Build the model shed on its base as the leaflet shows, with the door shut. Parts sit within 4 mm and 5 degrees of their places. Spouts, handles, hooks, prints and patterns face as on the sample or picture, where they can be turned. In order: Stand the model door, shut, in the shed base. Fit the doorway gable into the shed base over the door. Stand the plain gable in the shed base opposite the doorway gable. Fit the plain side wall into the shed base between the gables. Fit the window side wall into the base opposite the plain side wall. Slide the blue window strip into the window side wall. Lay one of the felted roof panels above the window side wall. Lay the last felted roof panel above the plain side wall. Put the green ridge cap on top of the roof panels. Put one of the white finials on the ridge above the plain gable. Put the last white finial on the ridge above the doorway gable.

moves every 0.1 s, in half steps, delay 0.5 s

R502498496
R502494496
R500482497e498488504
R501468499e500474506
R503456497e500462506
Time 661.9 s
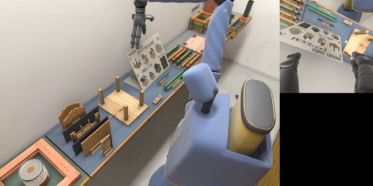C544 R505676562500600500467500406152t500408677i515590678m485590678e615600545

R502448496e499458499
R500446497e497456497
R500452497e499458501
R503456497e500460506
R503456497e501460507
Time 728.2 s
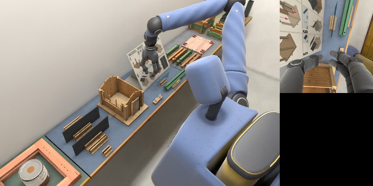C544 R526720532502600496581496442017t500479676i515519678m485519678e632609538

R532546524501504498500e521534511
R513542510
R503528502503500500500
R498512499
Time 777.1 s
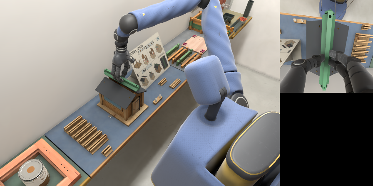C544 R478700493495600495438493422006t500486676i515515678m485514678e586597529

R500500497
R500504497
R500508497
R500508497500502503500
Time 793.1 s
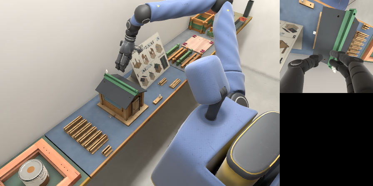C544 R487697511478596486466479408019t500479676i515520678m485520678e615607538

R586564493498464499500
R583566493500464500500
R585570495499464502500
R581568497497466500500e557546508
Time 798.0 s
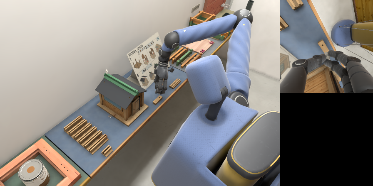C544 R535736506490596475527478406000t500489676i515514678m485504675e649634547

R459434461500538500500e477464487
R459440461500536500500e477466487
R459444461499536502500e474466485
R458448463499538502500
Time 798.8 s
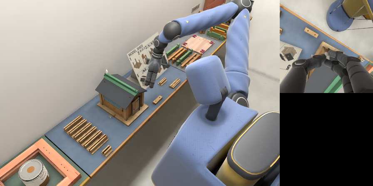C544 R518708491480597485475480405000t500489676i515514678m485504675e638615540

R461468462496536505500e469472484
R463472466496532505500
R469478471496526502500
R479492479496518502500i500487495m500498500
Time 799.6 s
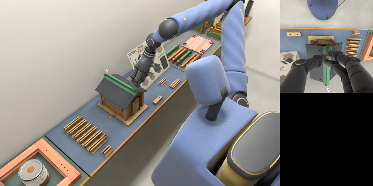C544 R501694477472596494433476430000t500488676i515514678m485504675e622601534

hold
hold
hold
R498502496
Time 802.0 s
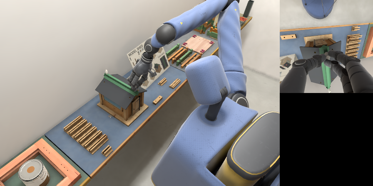C544 R499701476470595495429475434000t500488676i515513678m485503675e617602535

hold
R500506497i500486494m500499499
hold
hold
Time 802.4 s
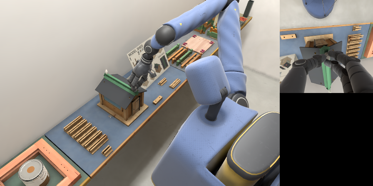C544 R499702476470595496429475434000t500489676i515513678m485503675e616602535

R500502497t500505498i500490496
R502500497t500502499i500497499
Rt500499500i500501500m500501500
Rt500498500i500502500m500502500
R500498497t500497500i500503500m500504501
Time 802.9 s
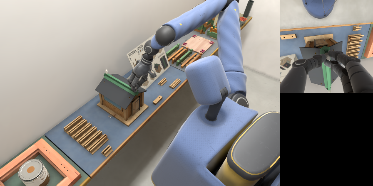C544 R499702476470595496429475434000t500489676i515513678m485503675e616603536

Rt500496500i500503500m500505501
Rt500492501i500507500m500512502
Rt500494501i500504500m500512502
Ri500501500m500510502
Ri500499500m500506501
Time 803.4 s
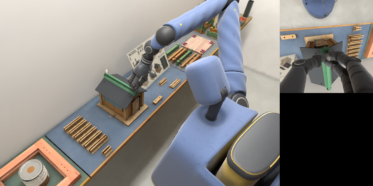C544 R499702476470595496429475434001t500487676i515516678m485504675e616603536

Rt500499500
hold
R498494496
R498484496
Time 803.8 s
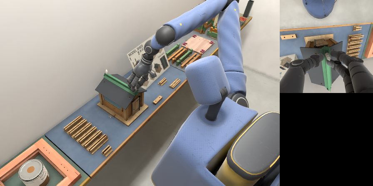C544 R499702476470595496429475434016t500480677i515521678m485515677e616603536

R500470497t500496500i500504500m500504500
R506452499t500487500i500512500m500513500
R514438505499502502500t500480500i500520500m500520500e545488487
R537438521t500479500i500522500m500522500e574496489
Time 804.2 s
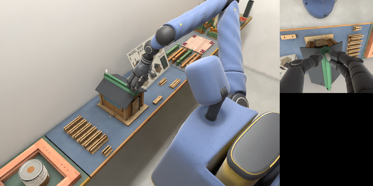C544 R499702476470595496429475434019t500479677i515520678m485519678e616603536

R560444534500500500500i500515500e595510495
R563454536e591518497
R552462530e574518496
R534474518e549514495
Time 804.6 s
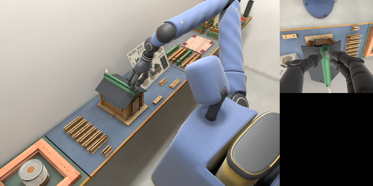C544 R500695476470595496429475434034t500471677i515527678m485527678e621600533

R521482509e531508496
hold
R503496500
hold
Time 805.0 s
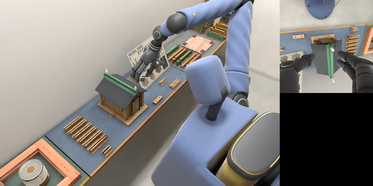C544 R513683484469595496429474434069t500454677i515545678m485545678e639602532

hold
hold
hold
hold
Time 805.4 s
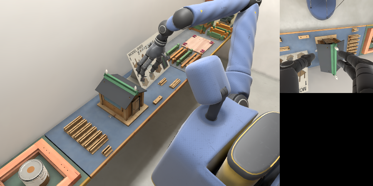C544 R515681485470595496429475434069t500454677i515545678m485545678e642603531

hold
hold
hold
hold
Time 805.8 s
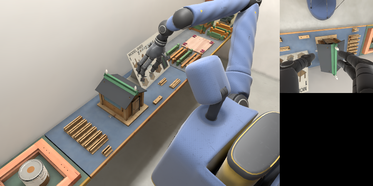C544 R515681486470595496429475434069t500454677i515545678m485545678e643603531

hold
hold
hold
hold
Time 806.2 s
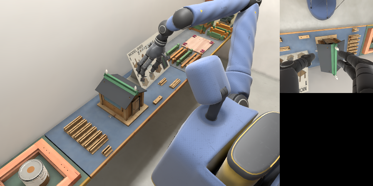C544 R515681486470595496429475434069t500454677i515545678m485545678e643603531

hold
hold
hold
hold
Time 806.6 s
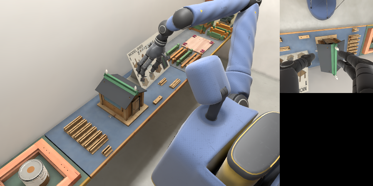C544 R515681486470595496429475434069t500454677i515545678m485545678e643603531

done
